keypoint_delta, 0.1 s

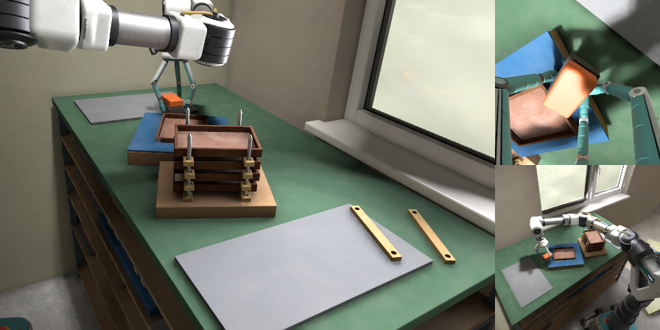R -184 431 1233, 3 99 -16, 81 7 58, 36, tips 0 -40 199, 5 16 194, -4 16 194. Base. Camera 1290, 4 44 90, 100 -8 0

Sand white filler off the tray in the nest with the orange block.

R503501516511500506487499489t500537490i491476492m508478493 B500500500
